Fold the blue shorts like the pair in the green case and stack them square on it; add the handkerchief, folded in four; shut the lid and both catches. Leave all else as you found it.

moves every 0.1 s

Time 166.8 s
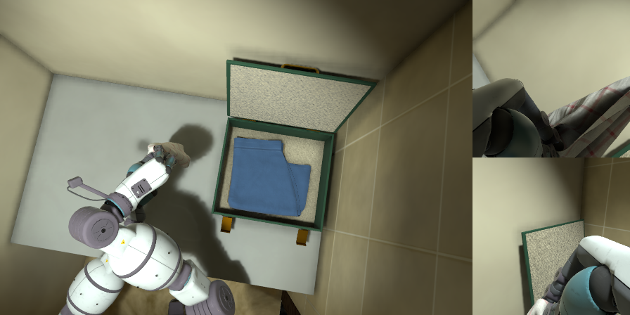C581 R447722288502580560591474532000t521548655i530565655m505561655e481761183 L440773280577509563563500423000t519448653i531439655m506439653e349786134

L494497497499501501500
L490495495499501502500
L488494494498501502500
L487493494498502503500
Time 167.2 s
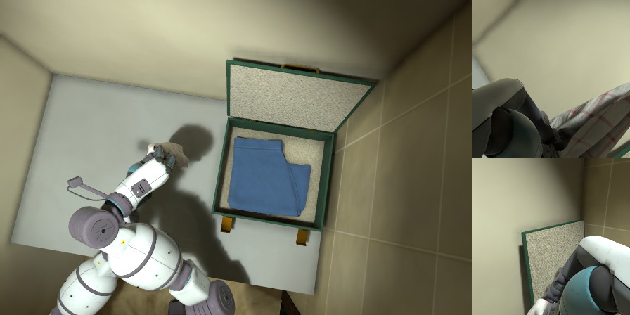C581 R447722288502580560591474532000t521548655i530565655m505561655e481761183 L435771277578512562562500422000t519448653i531439655m506439653e343784134

L487493494498502503500
L487494493498502503500
L488493493498502503500e474484504
L487492494498502503500e474483505
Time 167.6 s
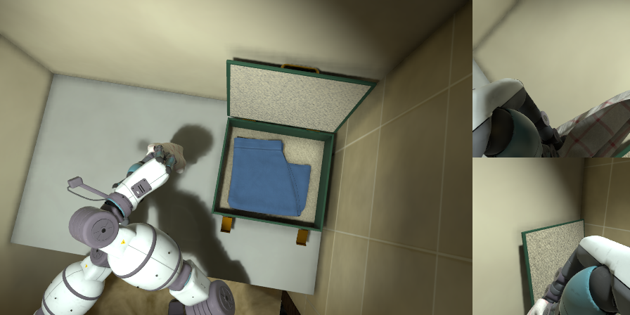C581 R447722288502580560591474532000t521548655i530565655m505561655e481761183 L430768274579517559560500420000t519448653i531439655m506439653e332778135

L488492494498501502500e476484504
L490496495498501502500e481488502
L493496497499501502500
L496498498
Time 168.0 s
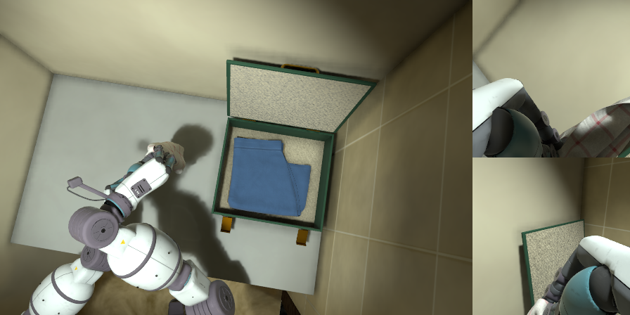C581 R447722288502580560591474532000t521548655i530565655m505561655e481761183 L426766272579521558559500419000t519448653i531439655m506439653e324773136

hold
L500500500
hold
hold
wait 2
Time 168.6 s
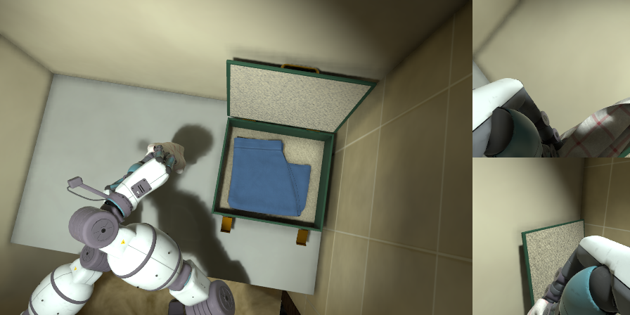C581 R447722288502580560591474532000t521548655i530565655m505561655e481761183 L426766272579521558559500419000t519448653i531439655m506439653e324773135

Le507507495
Le518517487
Le526523482
Le529523481
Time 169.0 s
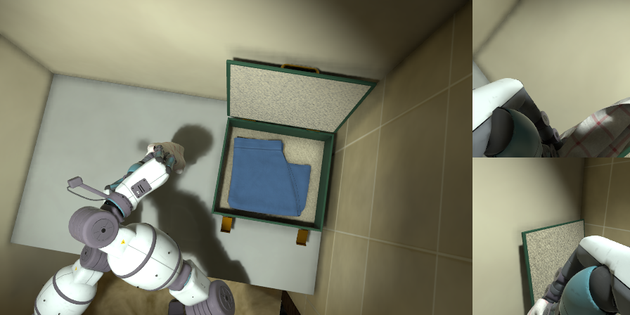C581 R447722288502580560591474532000t521548655i530565655m505561655e481761183 L426766272579521558559500419000t519448653i531439655m506439653e330778131

Le531522482
Le533521482
Le534520483
Le535518484
